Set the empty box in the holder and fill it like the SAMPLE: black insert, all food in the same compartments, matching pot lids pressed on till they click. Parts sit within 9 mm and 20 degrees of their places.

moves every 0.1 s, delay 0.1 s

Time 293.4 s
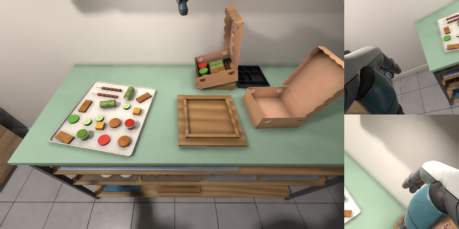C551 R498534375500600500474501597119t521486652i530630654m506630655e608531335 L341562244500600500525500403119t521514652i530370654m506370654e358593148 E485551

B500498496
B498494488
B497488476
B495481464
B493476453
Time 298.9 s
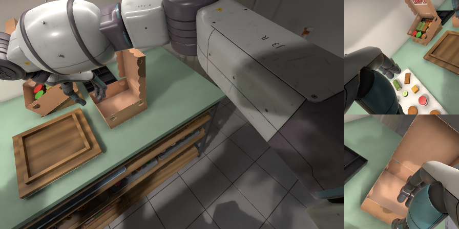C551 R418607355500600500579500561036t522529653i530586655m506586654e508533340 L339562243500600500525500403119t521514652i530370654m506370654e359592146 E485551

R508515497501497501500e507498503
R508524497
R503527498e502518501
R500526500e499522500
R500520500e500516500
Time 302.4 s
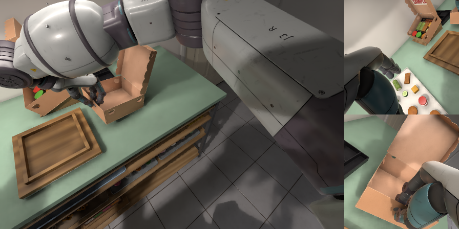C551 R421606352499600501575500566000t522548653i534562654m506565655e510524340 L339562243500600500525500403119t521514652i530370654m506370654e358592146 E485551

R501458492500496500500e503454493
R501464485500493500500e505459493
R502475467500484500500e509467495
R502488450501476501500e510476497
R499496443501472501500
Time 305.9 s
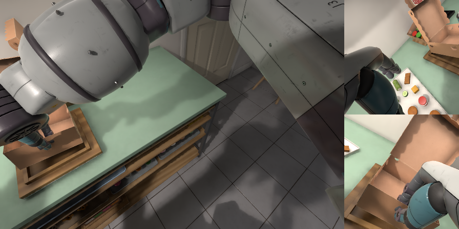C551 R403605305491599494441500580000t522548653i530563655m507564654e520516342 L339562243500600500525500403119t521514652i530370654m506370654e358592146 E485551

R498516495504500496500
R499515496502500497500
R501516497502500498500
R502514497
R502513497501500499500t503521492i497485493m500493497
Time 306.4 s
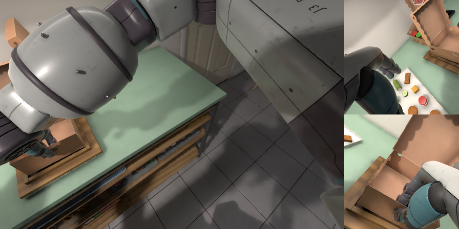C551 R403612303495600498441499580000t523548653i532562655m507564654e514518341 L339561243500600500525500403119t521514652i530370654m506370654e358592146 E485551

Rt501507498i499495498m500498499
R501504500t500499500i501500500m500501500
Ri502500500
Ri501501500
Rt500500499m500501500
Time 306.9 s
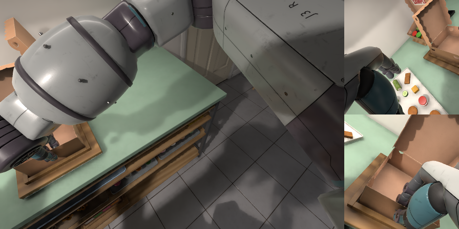C551 R404614302496600498441499580000t523545653i532564655m507565654e513519340 L339561243500600500525500403119t521514652i530370654m506370654e358592146 E485551

Rt500498500i500503500m500503500
Rt499493500i500512501m500509500
Rt498490500i499514499m499511500
Ri498511499m499510500
Rt499496500
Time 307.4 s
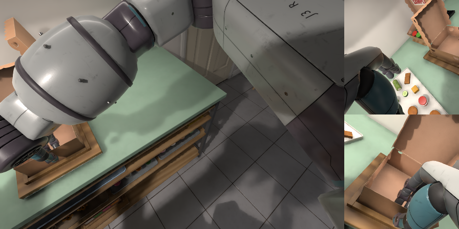C551 R404614302496600498440499580020t522536653i531578654m507576654e513519340 L339561243500600500525500403119t521514652i530370654m506370654e358592146 E485551

Rt499500500
Rt500501500
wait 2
R500490500
R500479500
R500469500
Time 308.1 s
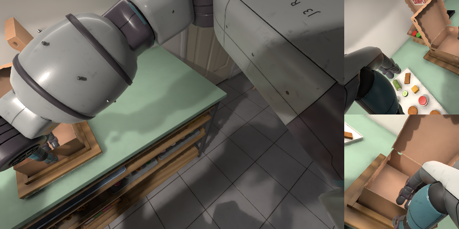C551 R404610302496600498440499580023t521536653i530580654m506579654e514516340 L339561243500600500525500403119t521514652i530370654m506370654e358592146 E485551

R501466500
R500470500
R500479500
R500490501
R500496501
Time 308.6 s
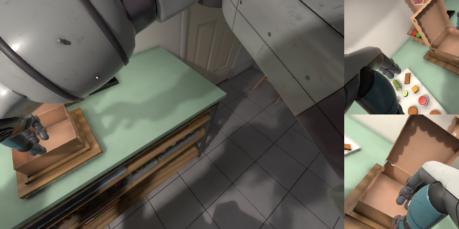C551 R404598302496600498440499580023t521536653i530580654m506579654e517509340 L339561243500600500525500403119t521514652i530370654m506370654e358592146 E485551

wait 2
Lm500501500
Li497500500m500518500
Li494500500m500549485
Li493500499m502566457
Li495500499m503551443
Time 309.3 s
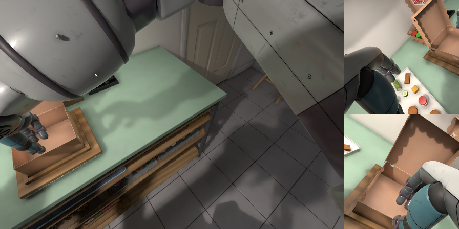C551 R404598302496600498440499580023t521536653i530580654m506579654e517509339 L339561243500600500525500403103t521514652i525371653m506409646e358592146 E485551

Lm503523458
Lm501506481
Lm500501494
hold
hold
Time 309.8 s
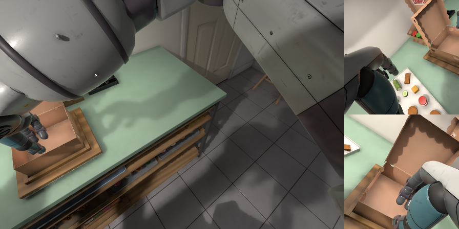C551 R404598302496600498440499580023t521536653i530580654m506579654e517509339 L339561243500600500525500403085t521514652i522371653m509445593e358592146 E485551

R507496502
R518491506e519490503
R532484511e535484505
R544480514
R551479516
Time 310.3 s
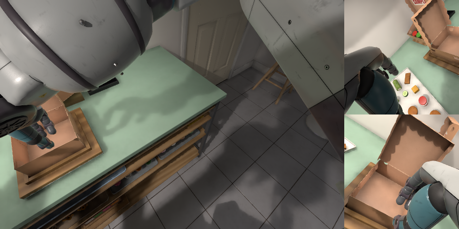C551 R415592306496600498440499580023t521536653i530580654m506579654e530504341 L339562243500600500525500403085t521514652i522371653m508445593e359592146 E485551

R553479516
R553481517
R553483516e564487497
R554484516500500498500
R555484516
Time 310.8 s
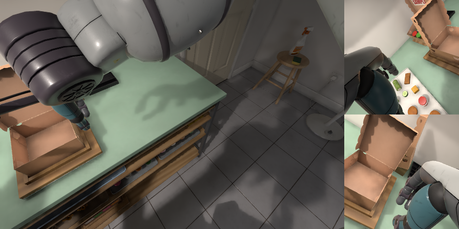C551 R442583314496600498440499580023t521536653i530580654m506579654e562498342 L339562243500600500525500403085t521514652i522371653m508445593e359592146 E485551

R555486516e568495487
R555487516e570498483
R555488516e570501479
R556488516e571506475
R556489516500500499500e569506470
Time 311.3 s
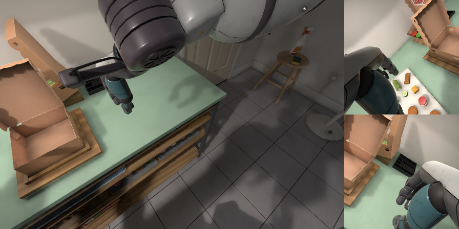C551 R470576322496600498440499580023t521536653i530580654m506579654e598499332 L339562243500600500525500403085t521514652i522371653m508445593e359592146 E485551

R556489515
R555489514500500498500
R555488514
R555488514
R556488514500500499500e556531456
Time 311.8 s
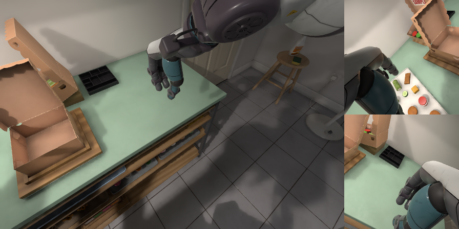C551 R498570330498600499440500580023t521536653i530580654m506579654e632507313 L339562243500600500525500403085t521514652i522371653m508445593e359592146 E485551

R556487513e552530453
R556487512500500498500
R553487510
R549487508501500498500e532527458
R539489506
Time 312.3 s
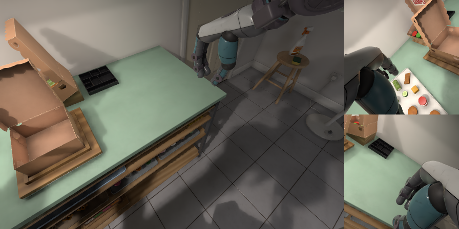C551 R525564335499600500440500580023t521536653i530580654m506579654e655522289 L339562243500600500525500403085t521514652i522371653m508445593e358592146 E485551

R528493504
R515496503
R506498501
hold
hold
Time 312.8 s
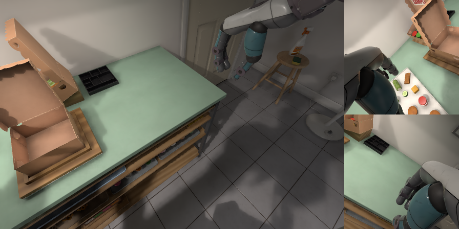C551 R534562336500600500440500580023t521536653i530580654m506579654e659526282 L339562243500600500525500403085t521514652i522371653m508445593e359592146 E485551

hold
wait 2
B502497500
B504493500
B507488500
B510483500
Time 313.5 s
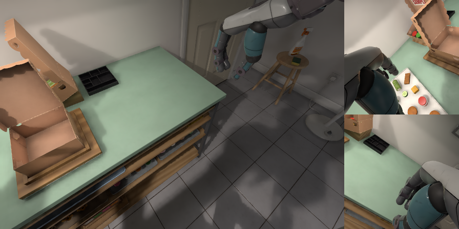C551 R534561337500600500440500580023t521536653i530580654m506579654e660526284 L339562243500600500525500403085t521514652i522371653m508445593e360592147 E485551

B514477500
B516473500
B518470500
B519467500
B521464500
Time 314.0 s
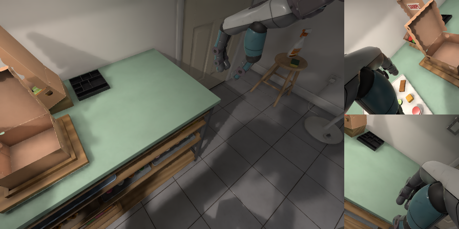C551 R533562336500600500440500580023t521536653i530580654m506579654e660526284 L339562243500600500525500403085t521514652i522371653m508445593e360592148 E485551

B522462500
B523461500
B524460500
B524460500
B524461500
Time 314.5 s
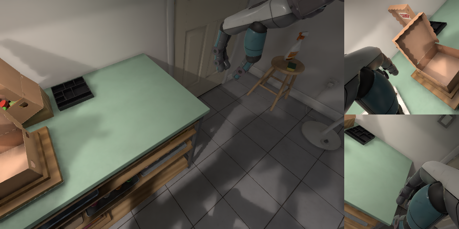C551 R533562336500600500440500580023t521536653i530580654m506579654e661526284 L339562243500600500525500403085t521514652i522371653m508445593e360592148 E485551

B522462500
B521464500
B520467500
B518470500
B516474500
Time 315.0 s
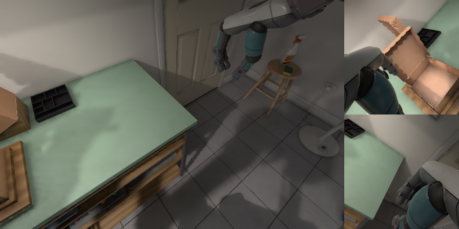C551 R533562336500600500440500580023t521536653i530580654m506579654e660526284 L338562243500600500525500403085t521514652i522371653m508445593e359592147 E485551

B513478500
B510482500
B507487500
B505492500
hold
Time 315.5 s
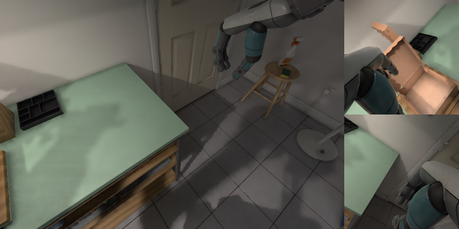C551 R533562336500600500440500580023t521536653i530580654m506579654e659526283 L338562243500600500525500403085t521514652i522371653m508445593e358592146 E485551

hold
hold
hold
hold
hold
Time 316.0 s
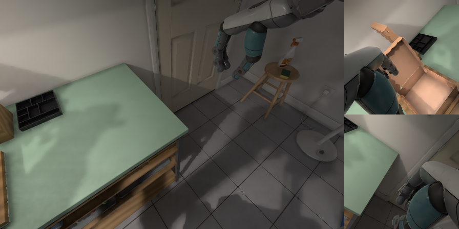C551 R534562336500600500440500580023t521536653i530580654m506579654e659526283 L339562243500600500525500403085t521514652i522371653m508445593e359592146 E485551

hold
hold
hold
hold
hold
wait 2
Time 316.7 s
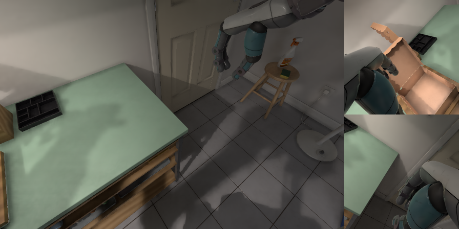C551 R533562336500600500440500580023t521536653i530580654m506579654e659526283 L339562243500600500525500403085t521514652i522371653m508445593e359592146 E485551

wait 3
L505499510t500497501i500510502e496489495
L511499522500499500500t500494501i500513502e492477493
L519501535500496500500t500491501i500514501e487472498
L524504544500493500500t500490500i500511500e483475507
L527510548500490500500t500490500i500511500
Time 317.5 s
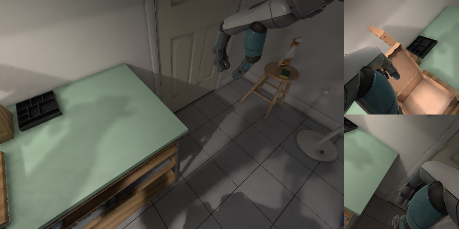C551 R533562337500600500440500580023t521536653i530580654m506579654e659526283 L345562256500600499530499405067t522504653i522388654m508445593e353582146 E485551

L527514549500487500500t500490500i500511500
L527519547501485500500t500490500i500511500
L527522545501483500500t500489500i500510500
L527525544501482500500t500489500i500510500
L526527543501481501500t499489500i500510500
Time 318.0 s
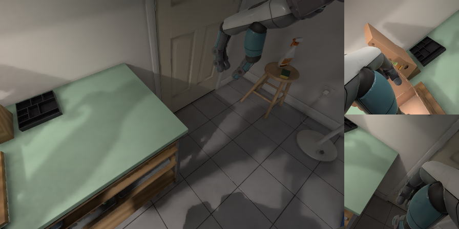C551 R533562337500600500440500580023t521536653i530580654m506579654e659526283 L358572280501600499554498416042t522488653i522405654m508445593e342564157 E485551

L525529542501480501500t500489500i501511500
L524529540501479501500t500490500i501511500
L519528539501479501500t500490500i501510500
L514526539501479501500t500490500i500504500
L509526539501478500500t500490500i500503500e495437572
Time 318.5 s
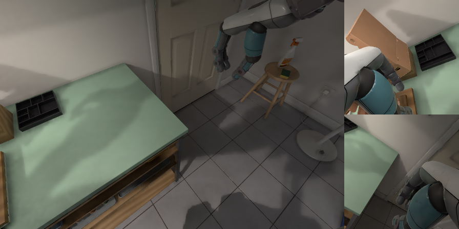C551 R533562337500600500440500580023t521536653i530580654m506579654e659526283 L369587300500600500580500440019t521472653i523420655m509445593e332532184 E485551

L505525541500477500500t500499500i500503500e501446578
L501525543500476501500t500501500i500499500
L497524546500474501500t500498500i500500501
L492525548500473501500t500495500i500500501
L487524549500472501500t500494500i500501500
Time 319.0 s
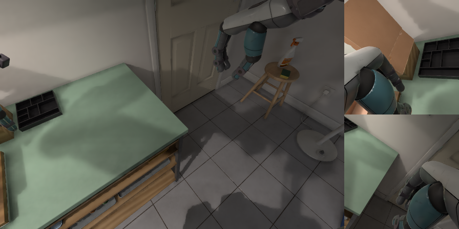C551 R533562336500600500440500580023t521536653i530580654m506579654e659526283 L369600322501600499598499479013t521466653i523420656m508445593e336510224 E485551

L484523549501472501500t500497500e521496569
L480521548501472501500t500498500e521504562
L478520547501472500500e522508557
L475519547500472501500e524511555
L474518546500474501500
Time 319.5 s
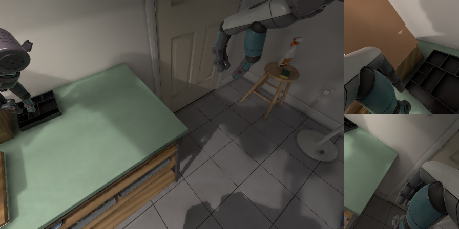C551 R533562336500600500440500580023t521536653i530580654m506579654e659526283 L359611347501600500596499529009t522463653i523421655m508445593e347511257 E485551

L475516542500476501500
L477513535501479501500
L481509526501484501500
L486506518501489501500
L493502509
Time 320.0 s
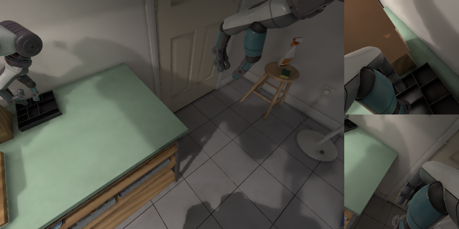C551 R533562336500600500440500580023t521536653i530580654m506579654e659526283 L348618363500600499581500559009t522463653i523421655m508445593e357519275 E485551

hold
hold
hold
L502511497500501500500
L504521495500502499500
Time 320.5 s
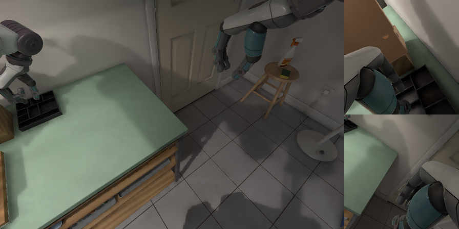C551 R533562337500600500440500580023t521536653i530580654m506579654e659526283 L348619363500600500581500559009t522463653i523421655m508445593e358519276 E485551

L504527496
L501523499
L500517500
L500510500e499507499
L501505500
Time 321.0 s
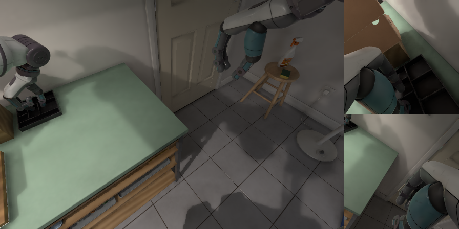C551 R533562336500600500440500580023t521536653i530580654m506579654e659526283 L349629362501600500581500558009t522463653i523421655m508445593e358524277 E485551

hold
L500500500
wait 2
L500501500
L500503500
hold
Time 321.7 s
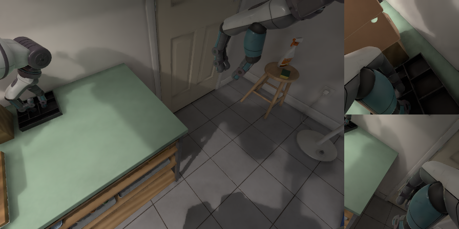C551 R533562337500600500440500580023t521536653i530580654m506579654e659526283 L349631362501600500581500558009t522463653i523421655m508445593e358525277 E485551

hold
L500499500
L500498499t500498500i500501500
Lt500495500i501505500
Lt500495500
L500499500t500495500i501505500
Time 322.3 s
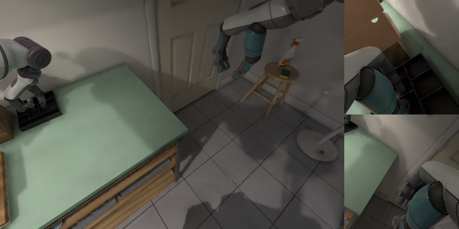C551 R533562337500600500440500580023t521536653i530580654m506579654e659526283 L349630362501600500581500558003t522459653i524425655m508445593e358525277 E485551

Lt499495500i500505500
Lt499495500i500505500
Lt500495500i500505500
Lt500495500i500505500
Lt500498500i500503500
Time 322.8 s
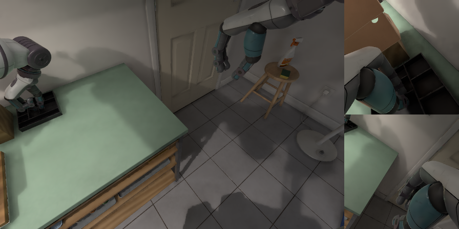C551 R533562337500600500440500580023t521536653i530580654m506579654e659526283 L349630362501600500581500558000t521453654i524432656m508445593e358525276 E485551

Lt501493497i501507497m500500499
Lt502487495i503513495m500501496
Lt502482493i503516493
Lt502484494m500500496
Lt502484494i502516493m500500496
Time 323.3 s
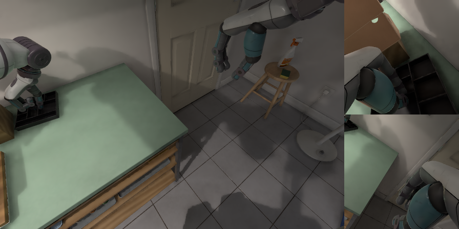C551 R533562337500600500440500580023t521536653i530580654m506579654e659526283 L349630362501600500581500558000t521451653i525433655m509446588e358525276 E485551

L500493500m500500496
L500481500i503516494m500500496
L502466501
L505452501m500500496
L509444502500501500500e499473491
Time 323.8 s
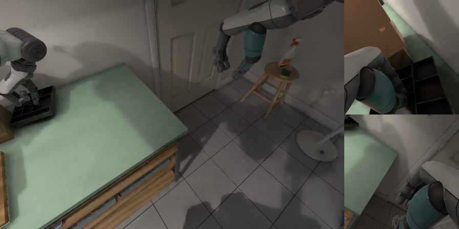C551 R533562337500600500440500580023t521536653i530580654m506579654e659526283 L350618362500600500581500558000t521450652i525433655m509446583e357518274 E485551

L513442503500503500500m500499497e500474492
L514444503500508500500e500474491
L511446501499514500500e498471485
L508448498499518500500e495472480
L505451496500519500500e492476476
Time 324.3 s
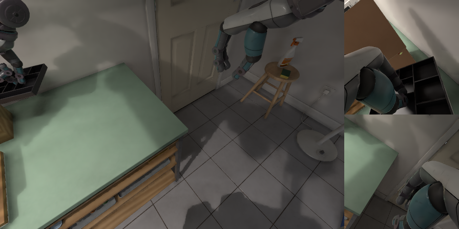C551 R533562336500600500440500580023t521536653i530580654m506579654e659526282 L355589363500600500590500543000t521450652i525433655m509445580e356504267 E485551

L504455496500520500500
L503458496500520500500
L503459496500520500500t504485495m500499499
L502460496500520500500
L502460496500520499500
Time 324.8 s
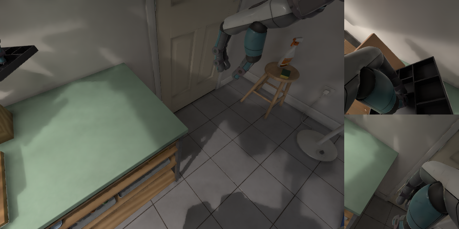C551 R533562336500600500440500580023t521536653i530580654m506579654e659526283 L357567361500600500600500509000t521450652i525433655m509444579e352494254 E485551

L502459496500520499500
L502453497502519499500e492490474
R500499498 L500499498500501500500 B500500500
hold
L501498498500500500500
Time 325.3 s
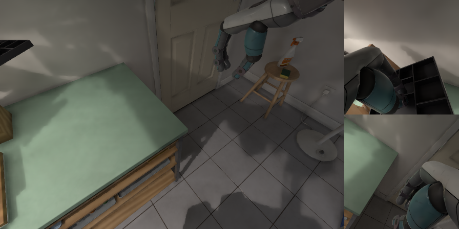C551 R533562336500600500440500580023t521536653i530580654m506579654e659526282 L357564360500600498600500499000t521450653i525433655m509444579e351493251 E485551

hold
hold
E505496
E526479
E558452
E593422
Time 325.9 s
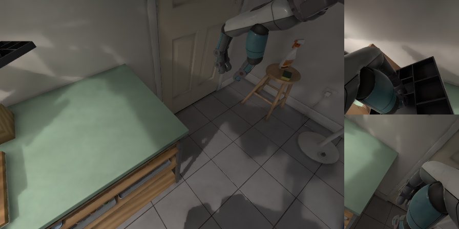C549 R538562334500600500444500583023t521536653i530580654m506579654e661527275 L363565366500600498600500495000t521450653i525433655m509444579e352493258 E488549

E619400
E629392
E621399
Lt505484495 E596420
E560450
